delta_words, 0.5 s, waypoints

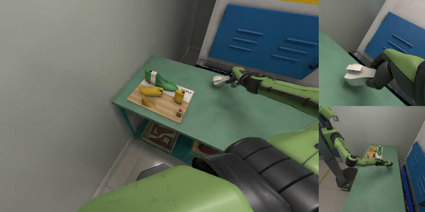R 426 503 549, -2 90 43, 8 -43 90, 25, tips 14 26 124, 23 68 125, 6 65 125, -10 42 56. Base. Camera 599, 0 83 56, 100 0 0

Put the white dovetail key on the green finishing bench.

R left 68 up 15 near 19 ccw 17 tipright 29 close 15t504529490i499485496m500487494r500500500 B500500500
